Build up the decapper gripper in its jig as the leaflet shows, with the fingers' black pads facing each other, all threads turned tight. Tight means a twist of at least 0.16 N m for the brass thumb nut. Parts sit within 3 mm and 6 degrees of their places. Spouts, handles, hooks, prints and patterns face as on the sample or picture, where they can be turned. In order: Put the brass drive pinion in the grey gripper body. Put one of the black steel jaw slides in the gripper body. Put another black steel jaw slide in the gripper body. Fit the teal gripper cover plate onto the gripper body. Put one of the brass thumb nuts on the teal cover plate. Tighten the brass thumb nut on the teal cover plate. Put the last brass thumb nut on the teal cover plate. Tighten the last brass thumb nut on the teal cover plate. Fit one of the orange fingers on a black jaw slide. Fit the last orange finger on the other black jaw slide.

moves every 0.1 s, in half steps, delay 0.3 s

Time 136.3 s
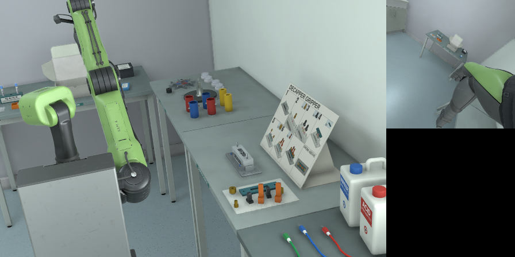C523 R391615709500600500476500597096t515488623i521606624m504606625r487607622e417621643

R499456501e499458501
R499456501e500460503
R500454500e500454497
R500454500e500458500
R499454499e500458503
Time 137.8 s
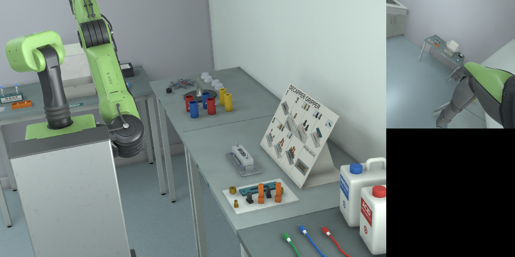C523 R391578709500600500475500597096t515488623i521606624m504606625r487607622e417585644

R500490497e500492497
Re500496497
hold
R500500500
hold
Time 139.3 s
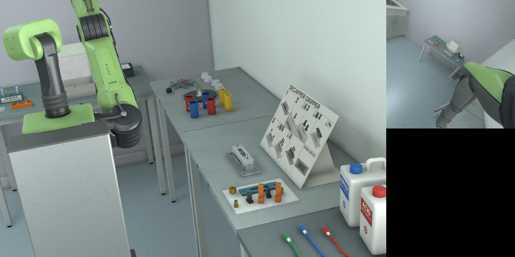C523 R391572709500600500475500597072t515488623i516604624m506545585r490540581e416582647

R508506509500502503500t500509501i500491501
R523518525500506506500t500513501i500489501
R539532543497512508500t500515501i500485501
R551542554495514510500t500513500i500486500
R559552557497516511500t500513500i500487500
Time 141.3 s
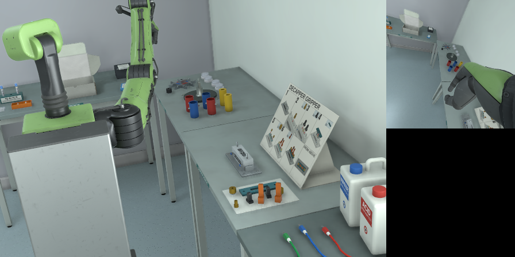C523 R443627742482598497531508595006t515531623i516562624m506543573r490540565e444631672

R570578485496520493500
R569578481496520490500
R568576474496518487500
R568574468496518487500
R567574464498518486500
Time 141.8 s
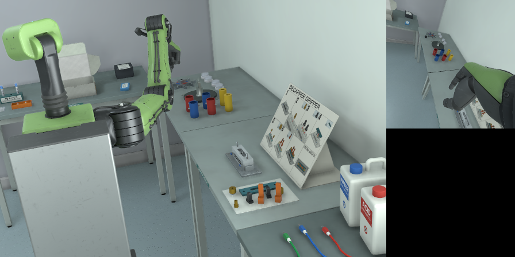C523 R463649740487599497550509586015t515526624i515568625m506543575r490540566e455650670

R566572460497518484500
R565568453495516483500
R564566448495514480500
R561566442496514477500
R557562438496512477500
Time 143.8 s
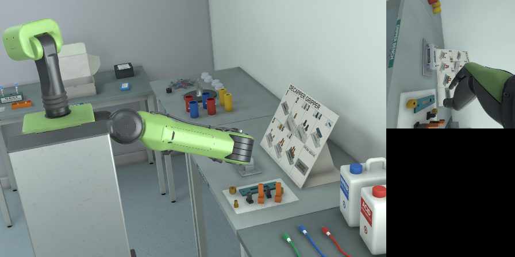C523 R505709665568572485542479588015t515526624i515568625m506543575r490540566e516671603

R495506488
R497502497499500501500
hold
hold
R504508496500504500500
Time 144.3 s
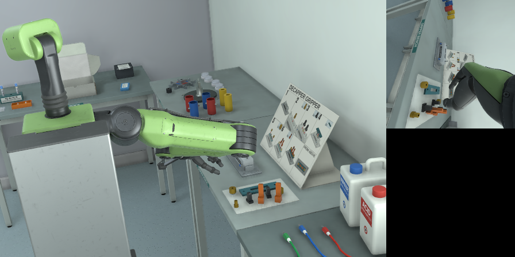C523 R501713655571569484533488594015t515526624i515568625m506543575r490540566e520663600

R512522486497506500500
R522538477493510501500
R531554469491516502500
R535562464491518502500
R536564462493518504500
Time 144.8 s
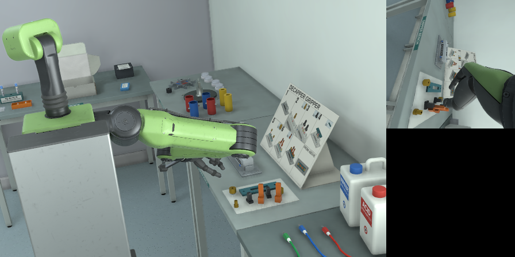C523 R503716653570569481535489593015t515526624i515568625m506543575r490540566e520663599

R530554470494516503500
R522540477494512503500
R512524486
R503510495500502500500
hold
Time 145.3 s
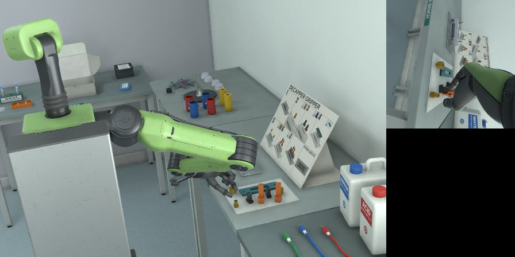C523 R512731643564568466550497587015t515526624i515568625m506543575r490540566e519669591

hold
R500502500500500500500
R500512500500500503500
R500524500500500506500t500505500i500497500
R501524501498500507500t500506500i500496500
R501520501t500506500
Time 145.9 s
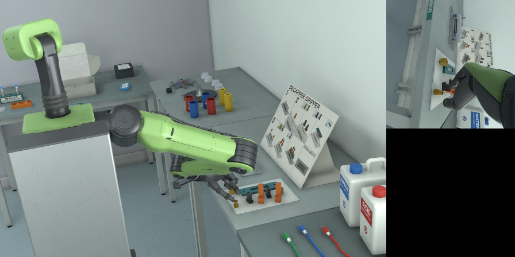C523 R513734642563569464551498586015t515526624i515568625m506543575r490540566e518670590

R500510500500500503500t500505500i500496500
Rt500505500i500496500
Rt500505500i500496500
Rt500505500i501496500
Rt500505500i501496500
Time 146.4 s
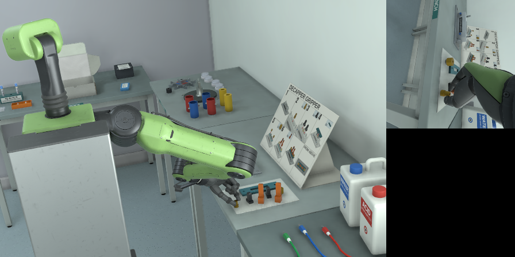C523 R513739642560571464551501586006t515532625i515564625m506543574r490540566e517673588

Rt500501500i500499500
Rt500505498i500496498m500500499r500500499
Rt501507497i501493498m500500497r500500497
R499498501
R500482506500500494500t501507498i501493498m500500497r500500497
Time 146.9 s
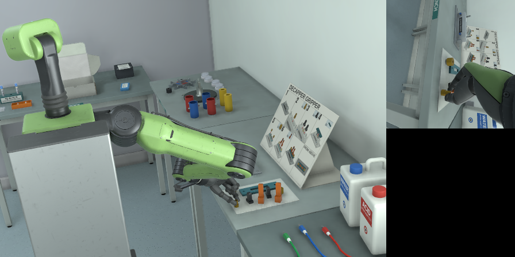C523 R513739642560571464551501586000t515537625i516560626m506543574r490540566e517673587

R501466516500496492500m500500497r500500497
R505460544500492492500t500507498m500500497
R509460573500488492500m500500497r500500497
R512464591499484493500
R514468597499482496500m500500497r500501498
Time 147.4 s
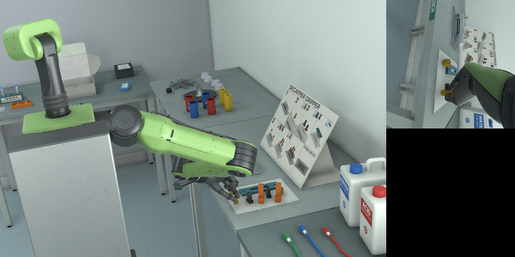C523 R513735644563569464550499586000t515537624i516559625m506544571r490540562e517672589

R514472597499482499500
R514476597500482500500
R516478601500480500500t501508498m500501498r500501499
R516480601501480501500
R516482601501480501500
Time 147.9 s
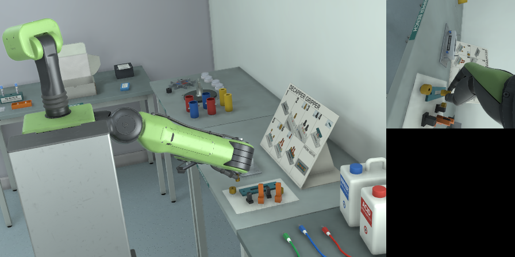C523 R517726667570566473538498593000t515537624i516559625m506544566r490541558e515676599

R516486601501478501500
R516490601501478501500
R516496599503478503500
R514506597503480503500
R514514587500482503500
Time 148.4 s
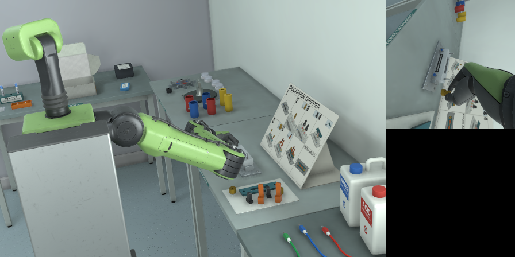C523 R521721696572567486520499598000t515538624i516559625m506545565r490542558e507685609

R509524561500486503500
R505530536501490504500
R502522514
hold
hold
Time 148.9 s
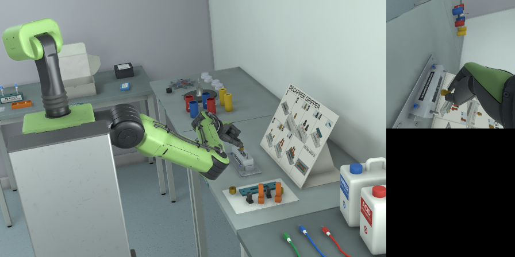C523 R525723720572570497504500600000t515538624i516560625m506545565r490542558e496691624

hold
hold
hold
R501498501
hold
R500500500
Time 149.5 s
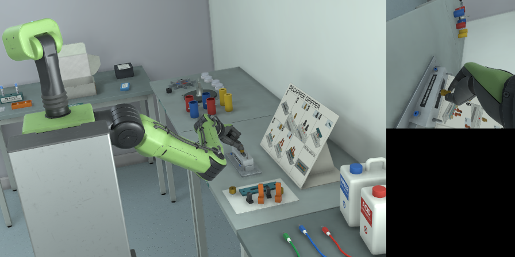C523 R525726722571571499502499600000t515538624i516560625m506545565r490542558e494692625

hold
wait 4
R499498501
hold
hold
hold
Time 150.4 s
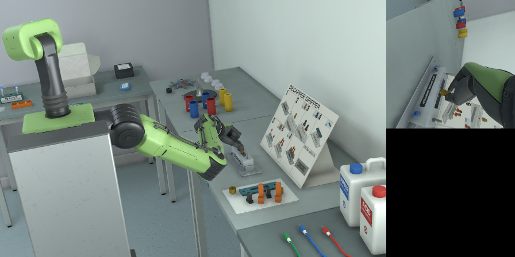C523 R526726722571571499502499600000t515538624i516560625m506545565r490542558e494692625

hold
R499500499
R499504499
R500506500e501508499
R500508500e501510499
R500506500e500510500
R500506500e500508500
R500506500e500510500
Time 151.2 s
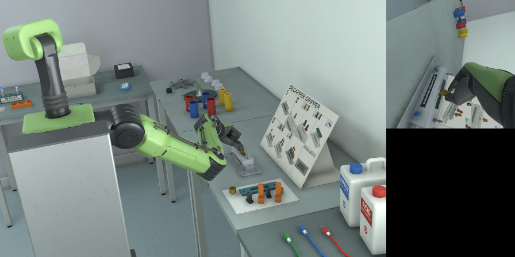C523 R525727722571571499502499600000t515538624i516560625m506545565r490542558e494693625

R500506500e500510500
R500506500e500508500
hold
hold
R499500499
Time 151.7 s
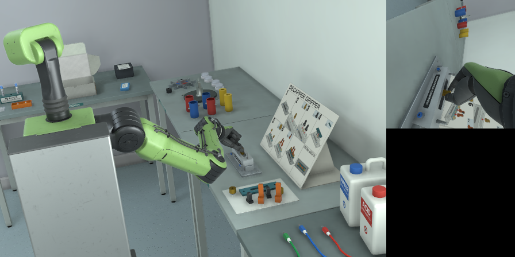C523 R525729722571571499502499600000t515538624i516560625m506545565r490542558e494695625

hold
hold
Rt502507498r500501500
R500502500t501503499i500497499
Rt499500500i500501500r500499500
Rt499498500i500502500r500499500
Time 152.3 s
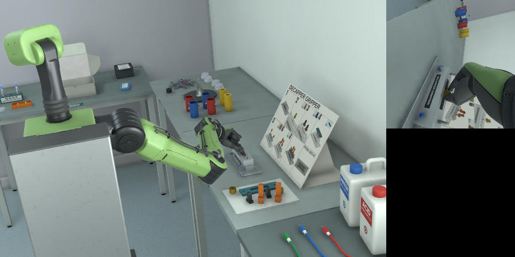C523 R525729722571571499502499600000t515538624i516560625m506545565r490542558e494696625

R500498500t500497500i500503500
Rt500496500i500504500
Rt500492500i499505500m500500502r500500502
Rt500494500i500502500r500499505
Rm500498505r500499506
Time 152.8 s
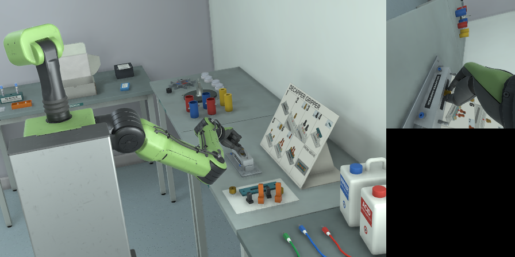C523 R525729722571571499502499600002t515536625i516562625m506545565r490542558e494696625

Ri500499500m500499504r500499505
R500490500r500500504e500492500
R500474500m500500502e500476500
R499458499m500500502e500462500
R499450499m500500502e501454501
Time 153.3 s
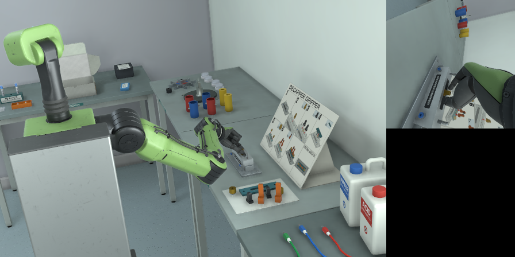C523 R526729722571571499502499600010t515529625i516565625m506543569r490540564e494696625

R500446497m500500502e501452501
R500446500m500500502e501454501
R500452500m500500502e500456500
R500462500e499458499
R501478499e499470499
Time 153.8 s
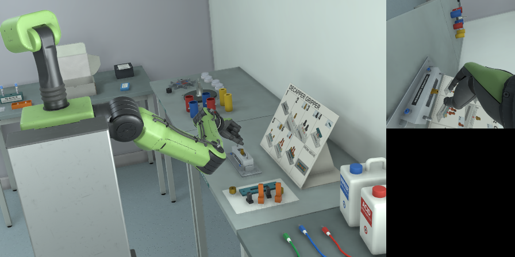C523 R525718722571570499502499600010t515529625i515565625m507543572r490541566e494685625

hold
hold
hold
hold
hold
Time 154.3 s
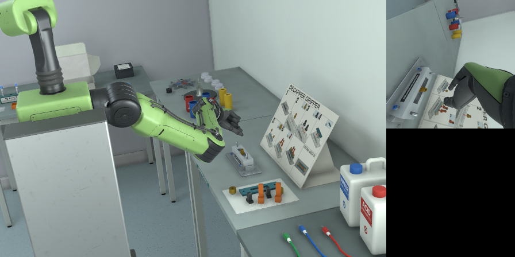C523 R526710722571571499502499600010t515529625i515565625m507543574r490541566e494676625

R504504483498510504500t500496500i500503500
R509510465498522507500
R512514454497528508500t500497500
R514514450497532508500
R516514448497534508500
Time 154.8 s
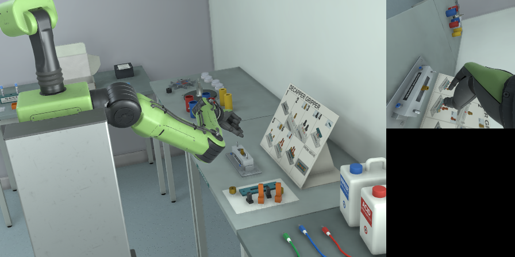C523 R526711719569572495508500600013t515527625i515566625m507543574r490541566e494676624

R516516448497534505500
R516516448498534504500
R518514449498534504500
R518514449497534503500
R516516448497534503500
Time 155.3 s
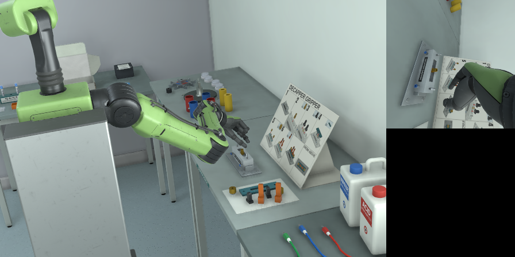C523 R530715705559576474537503593015t515525625i515568625m507543574r490541566e497676621

R516516448499534501500
R516514448497536500500
R516514448497534500500
R517514450497534497500
R518514449497534497500
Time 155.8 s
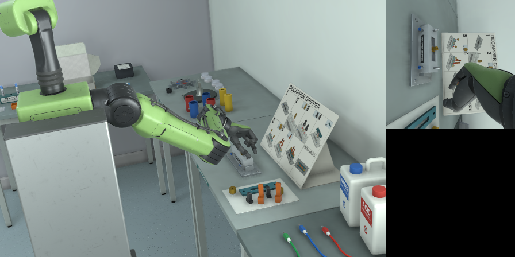C523 R534720690546577455564506576015t515525625i515568625m507543574r490541566e498675619

R516516448496534496500
R516516448496534496500
R516516448496534496500
R516514448496534493500
R516514448496532493500
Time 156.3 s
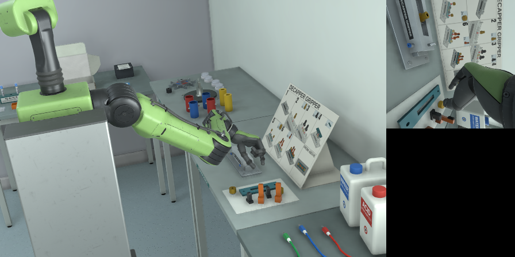C523 R538724676531575441586505551015t515525625i515568625m507543574r490541566e499676618

R517514450495532494500
R515516451495532494500
R514514455495530494500
R512510462495524494500
R507504478497514494500
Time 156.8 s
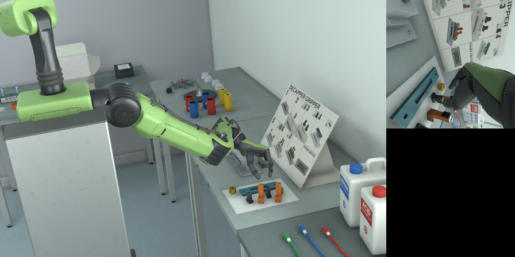C523 R541728663516571431597502525015t515525625i515568625m507543574r490541566e498676618

hold
R499500499500500500500
hold
R500502500
R500514500501498501500
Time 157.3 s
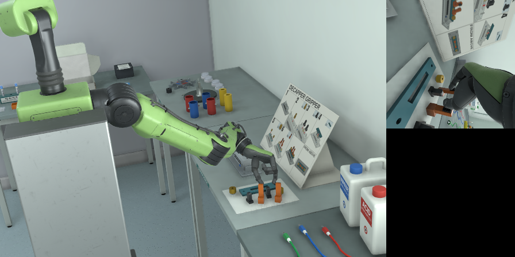C523 R543730655507568427600498507015t515525625i515568625m507543574r490541566e498676619

R500528500503498503500t500506500i499496500
R500530500504498502500i500496500
R500524500504498502500t500506500i500495500
R499514499t500505500i500495500
Rt500505500i500495500
Rt500505500i501495500
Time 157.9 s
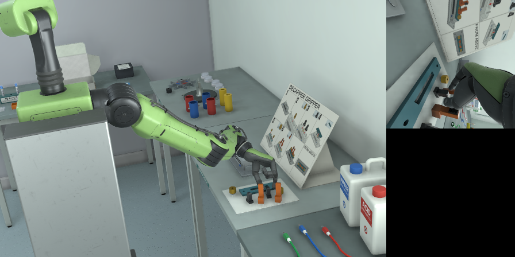C523 R543735655506570429600500509010t515529625i515565625m507543574r490541566e497677619

Rt500505500i501495500
R500500500t500502499i500499499
Rt501506498i501495498r500500499
Rt501510496i501491496m500500497r500500497
Rt501512496i502488496
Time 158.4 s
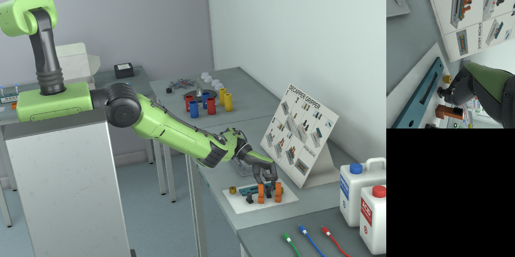C523 R543737655506570429600500509001t515535625i516560626m507543574r490541566e496678619

R500498500m500500497r500500497
R500488500m500500497r500500497e500490500
R500474500m500500497e500474500
R500462500m500500497r500500497e500462500
R499460499e500460500
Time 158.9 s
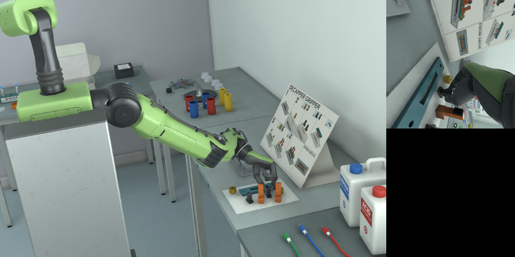C523 R543737655506570429600500509000t515536624i516559625m507543571r490541563e496678619

R499470499m500500497r500501497e500470500
hold
hold
Rm500501497r500501498
hold
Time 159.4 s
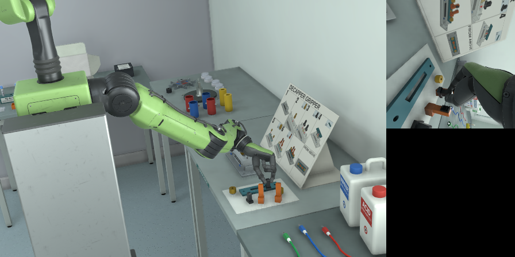C523 R543728655506571429600500509000t515536624i516558625m507544567r490541559e496669619

hold
R497482505499496499500
R497466511497490497500
R496450514495486497500
R495444515495484497500
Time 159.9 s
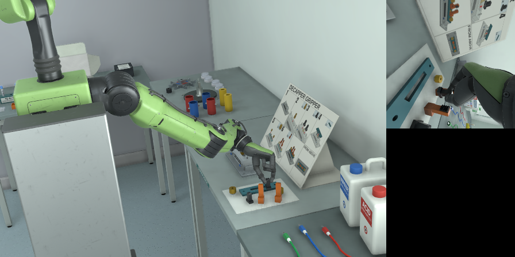C523 R543728655506570429600500509001t515536624i516558625m507545563r490542556e496669619

R496448514496486496500
R497462508497490497500
R498480504
hold
R499498501
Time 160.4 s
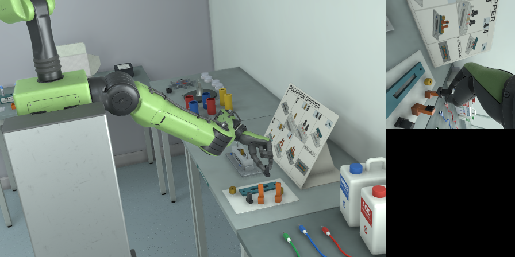C523 R543716658517568429598498521001t515536624i516558625m507545563r490542556e500666616

hold
hold
B506500501
B517500501
B530500501
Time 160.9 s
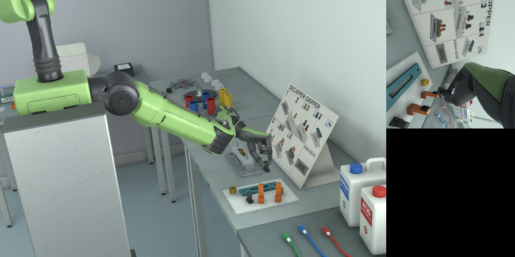C523 R543714659519567428597497523001t515536624i516558625m507545563r490542556e501665616

B541500500
B550500501
B556500501
B561500501
B564500501
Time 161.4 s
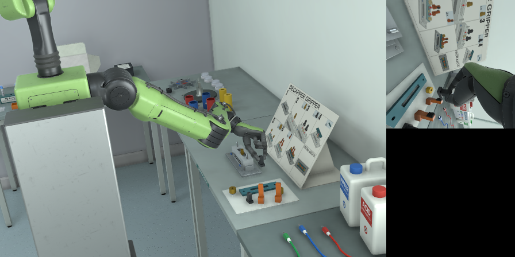C523 R539714673519567429597497523001t515536624i516558625m507545563r490542556e498665627

B564500501
B562500501
B557500501
B550500501
B541500500
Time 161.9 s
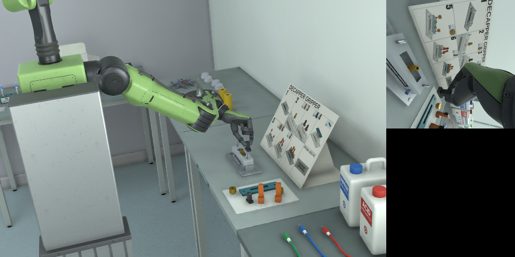C523 R530714707519567429597497524001t515536624i516558625m507545563r490542556e490665660

Rt502511497i501490497r500501500 B530500500
B519500500
hold
hold
R500500494 B500500500
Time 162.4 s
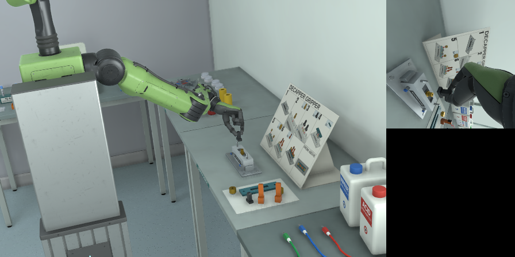C523 R524714730519567428597497524001t516536624i516559625m507545563r490543556e483665684

R502518496501500501500
R501540499503500503500
R501548499504498504500
R503540495505498503500
R502522496
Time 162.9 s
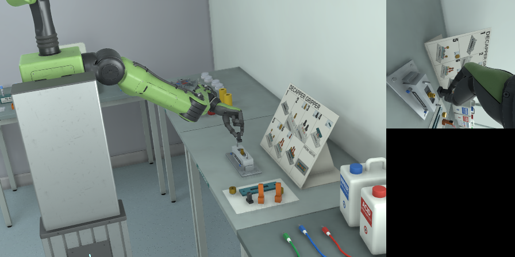C523 R524717729519568429597498524000t516536624i516559625m507545563r490543556e482666686

hold
R499500501
hold
R500500500
R499502499500498500500
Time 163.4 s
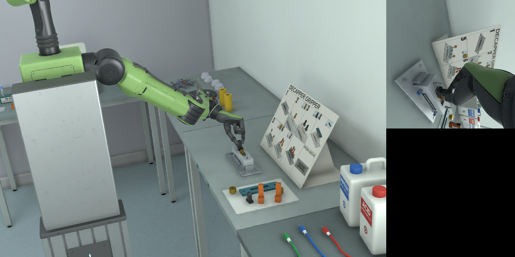C523 R524724729518570431597499525000t516536624i516559625m507545563r490543556e480668686

R497506500
R497506500
R499504501500500500500
R500502500
R503502500
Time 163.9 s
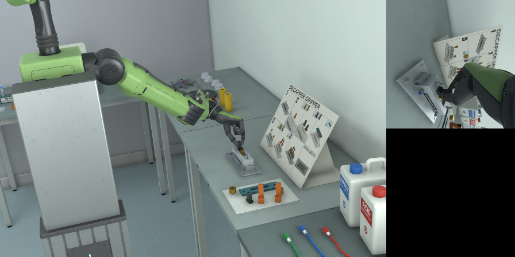C523 R524725729518570431597499525000t516536624i516559625m507545563r490543556e480669685

R503502500500500500500t500510496i502488496
R501502501
R499502501
R497504503501500501500
R497506500
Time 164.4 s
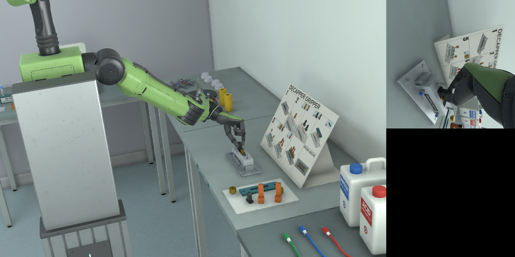C523 R525726729518571432597500526000t516536624i516559625m507545563r490543556e480669685

R499508499
R499506499
hold
hold
Rt500508498i501492497
